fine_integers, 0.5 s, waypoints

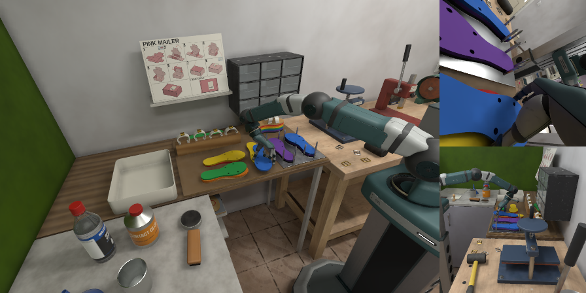R 270 -499 938, 21 19 -96, -69 72 -1, 61, tips 14 -7 124, 16 94 126, 7 43 71. Base. Camera 722 245 1581, -24 -81 -54, -94 33 -6
26990,-49899,93776,-10696,26558,1457,6060,1433,-711,12445,1557,9374,12590,659,4323,7056,0,0,0

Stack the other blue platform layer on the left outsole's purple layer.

27055,-49791,94008,-10689,26574,1533,4324,1544,419,12730,1548,8437,12690,661,4329,6461,-2,0,0
